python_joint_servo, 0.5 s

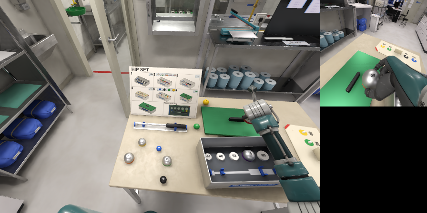R joints 41 31 -38 84 6 -85 105, 680 -255 141, 40 16 -90, 35 -94 -1, 35, tips 15 12 124, 14 80 125, 6 45 63, -10 43 56, -22 41 51. Torso joints 773. Base. Camera 128 25 693, 62 24 -74, 36 -93 0
arm.servo_j([0.716, 0.544, -0.665, 1.474, 0.113, -1.480, 1.833])
arm.gripper.move(0.035)
arm.move_thumb(0.015, 0.012, 0.124)
arm.move_index(0.014, 0.080, 0.125)
arm.move_middle(0.006, 0.045, 0.063)
arm.move_ring(-0.010, 0.043, 0.056)
arm.move_little(-0.022, 0.041, 0.051)
torso.move(0.773)
base.move(0.000, 0.000, 0.000)

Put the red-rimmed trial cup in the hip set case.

arm.servo_j([0.656, 0.584, -0.616, 1.560, 0.077, -1.607, 1.935])
arm.gripper.move(0.020)
arm.move_thumb(0.017, 0.035, 0.120)
arm.move_index(0.017, 0.058, 0.121)
arm.move_middle(0.006, 0.044, 0.064)
arm.move_little(-0.021, 0.041, 0.051)
